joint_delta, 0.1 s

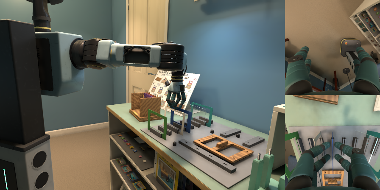R joints 72 87 -79 97 88 -83 48, 414 -489 938, 0 -1 -100, 78 -62 0, 9, tips 19 -13 131, 19 13 131, -19 13 131, -19 -13 131. L joints -3 103 21 106 108 -104 111, 385 421 1133, 0 0 -100, 0 -100 0, 112, tips 19 66 131, 19 -66 131, -19 -66 131, -19 66 131. Torso joints 714. Base. Camera -534 -638 1203, 92 33 -21, 34 -94 2

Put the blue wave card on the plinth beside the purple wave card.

R500500500500500500500492t500505500i500495500m500495500r500504500 B500500500
